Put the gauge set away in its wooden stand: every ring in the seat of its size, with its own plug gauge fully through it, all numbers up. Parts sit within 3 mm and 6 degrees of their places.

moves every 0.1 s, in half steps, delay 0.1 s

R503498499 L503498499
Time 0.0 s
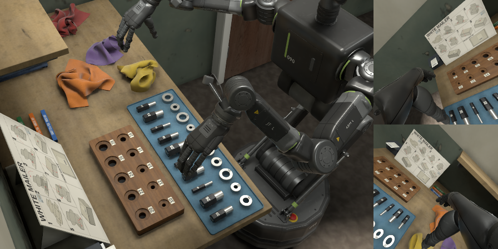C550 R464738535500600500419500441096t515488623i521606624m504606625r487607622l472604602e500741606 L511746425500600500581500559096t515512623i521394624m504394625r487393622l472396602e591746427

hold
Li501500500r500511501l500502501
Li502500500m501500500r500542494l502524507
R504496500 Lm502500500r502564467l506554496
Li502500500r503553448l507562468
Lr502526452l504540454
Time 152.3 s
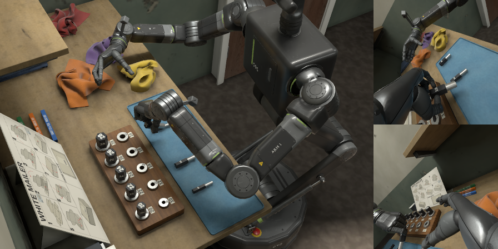C550 R441774532542523412412486455096t515488623i521606624m504606625r487607622l472604602e513788611 L471785486478597489545500411011t517472607i518437609m507455563r490458556l478459551e543767420

L469470505477502542500
L471474506477502542500
L472478507479502543500
L472482507478502545500
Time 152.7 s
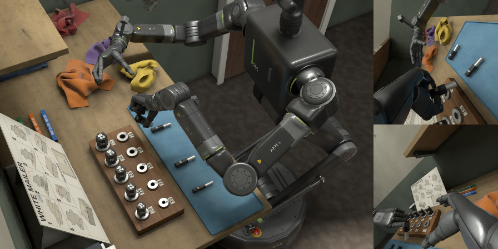C550 R441774532542523412412486455096t515488623i521606624m504606625r487607622l472604602e513788611 L463780486451584475544500410011t517472607i518437609m507455563r490457556l478459551e542766420

L473488505478502545500
L474494503477502542500
L476500499477502542500
L478506500477502542500
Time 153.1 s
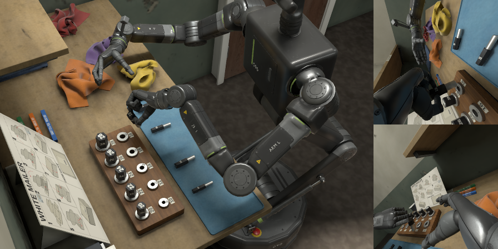C550 R441774532542523412412486455096t515488623i521606624m504606625r487607622l472604602e513788611 L456778487429561465543498410011t518472607i518437609m507455563r490457556l478459551e543770421

L479514497480502541500
L478518494482502538500
L479522488485502531500
L478524487489500519500
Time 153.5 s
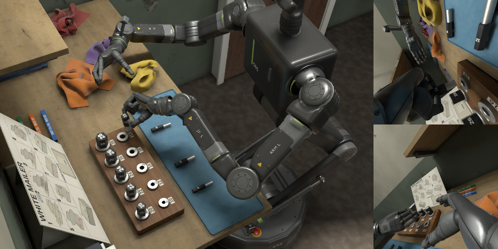C550 R441774532542523412412486455096t515488623i521606624m504606625r487607622l472604602e513788611 L451781486416536460542498409011t518472607i518437609m507455563r490457556l478459551e547777423

L482518487495500511500
L492508494
hold
hold
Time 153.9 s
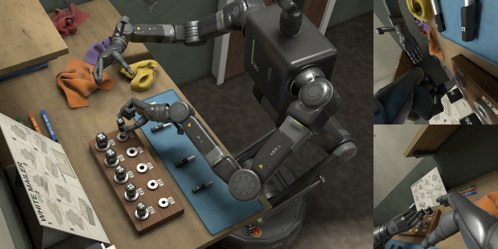C550 R441774532542523412412486455096t515488623i521606624m504606625r487607622l472604602e513788611 L448784484414531459543497410010t518471607i518437609m507455563r490457556l478459551e548779423

hold
L503498499499500502500
L502500496496500507500
L504504497493500510500
L504506497494500508500
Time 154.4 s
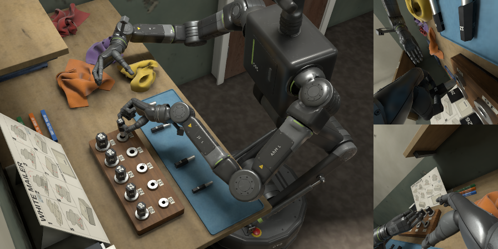C550 R441774532542523412412486455096t515488623i521606624m504606625r487607622l472604602e513788611 L448784484413527458543497410010t518471607i518437609m507455563r490457556l478459551e550780424

L503508499
L503508499
L503510499
L503510499
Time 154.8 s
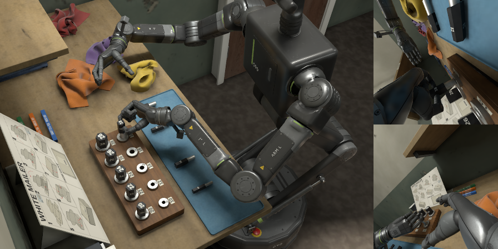C550 R441774532542523412412486455096t515488623i521606624m504606625r487607622l472604602e513788611 L448786484413524458543496410010t518471607i518437609m507455563r490457556l478459551e551782424

L503510499501500498500
L503508499502500496500t498495496i502511494
L503508499502500496500
L503508499502500496500
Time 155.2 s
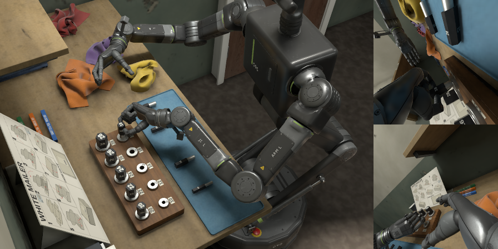C550 R441774532542523412412486455096t515488623i521606624m504606625r487607622l472604602e513788611 L448789484413526458543496410010t518471607i518437609m507455563r490457556l478459551e551783425

L503508499503500495500
L503508499503500495500
L503508499503500495500
L503510499503500495500
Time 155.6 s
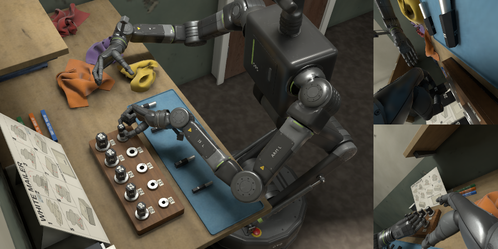C550 R441774532542523412412486455096t515488623i521606624m504606625r487607622l472604602e513788611 L448791484414530458543496410010t518471607i518437609m507455563r490457556l478459551e551783425

L503508499
L504508500502500496500
L504504500
hold
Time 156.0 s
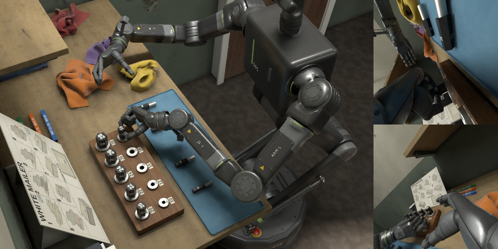C550 R441774532542523412412486455096t515488623i521606624m504606625r487607622l472604602e513788611 L448793484415532459543496410010t518471607i518437609m507455563r490457556l478459551e551783425

hold
L503498499500498500500t498497499i501507497
L503498499500496500500t500499500i500501500
L503498499500494500500t500501500i500499500
L503498499500494500500t500502500i500498500
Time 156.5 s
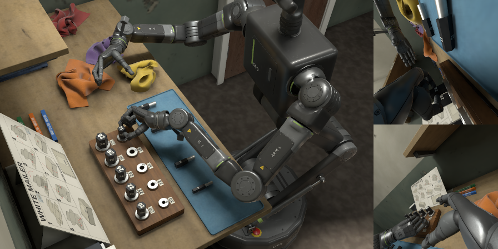C550 R441774532542523412412486455096t515488623i521606624m504606625r487607622l472604602e513788611 L448793484416532457545497411011t518471607i518436609m507455563r490457556l478459551e551783426

L501498498500494500500t500503500i500498499
L503496499500494500500t500504501i500497500
L512486503501496498500t499507500i499491499m500501503r500502502l500501502
L522472511504498495500i499491499m500502507r500501504l500501503
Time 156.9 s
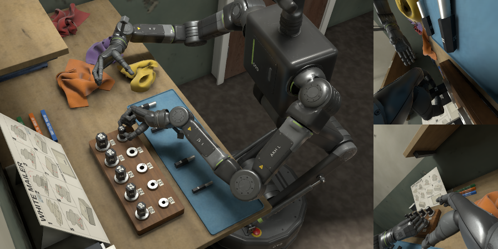C550 R441774532542523412412486455096t515488623i521606624m504606625r487607622l472604602e513788611 L449793484418533454548496412018t518476608i517432609m507455563r490457556l478459551e551784427

L531458513510500485500t499503499i499495499m500502507r500502507l501502506
L536452518516500472500m500501507l501500504e472462489
L534450521520498463500m500500505r500501503l501500502e461452494
L529456527526498457500r500500502l500500502
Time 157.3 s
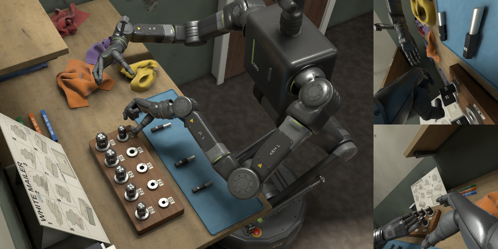C550 R441774532542523412412486455096t515488623i521606624m504606625r487607622l472604602e513788611 L455785488424550457548497412022t517479607i516427608m507457572r490459562l478460556e546778426

L521468535527498453500r500500502
L513478542527498453500
L508490548527498453500m500500501r500500502l500500502
L507500550527500453500
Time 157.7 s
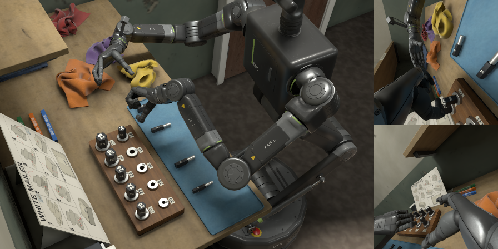C550 R441774532542523412412486455096t515488623i521606624m504606625r487607622l472604602e513788611 L459782496445578468548498412022t517479607i516427608m507457574r490459564l478460558e537772432

L507510546527500453500l501500501
L504516542526498455500r500501501
L502520541526498455500
L504524542527498453500
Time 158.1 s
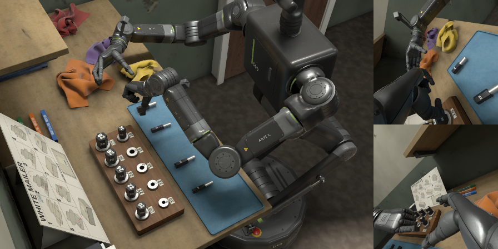C550 R441774532542523412412486455096t515488623i521606624m504606625r487607622l472604602e513788611 L460786506474595484548499412022t517479607i516427608m507457574r490460566l479460559e532770441

L504526542527498453500
L503528539526498455500e480482532
L502530537526500455500e479472521
L501534534526498457500e479468521
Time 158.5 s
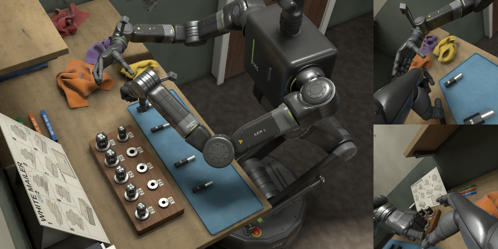C550 R441774532542523412412486455096t515488623i521606624m504606625r487607622l472604602e513788611 L462792515506600502548499412022t517479607i516427608m507457574r490460566l479460559e528767448

L503538535525498459500e482476529
L501538534522498464500e484478532
L504538529517498475500e489486528
L503532521509498486500e492492521
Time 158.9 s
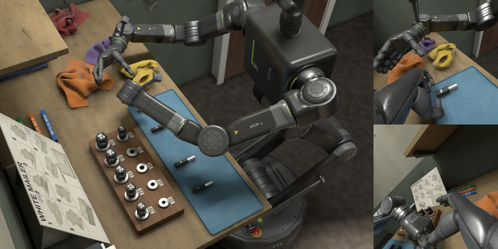C550 R441774532542523412412486455096t515488623i521606624m504606625r487607622l472604602e513788611 L463800522530594516549499413022t517479607i516427608m507457574r490460566l479460559e524763453

L505520513504500495500e497496512
hold
hold
hold
L504514497500498500500t500497500i500503500e501502498
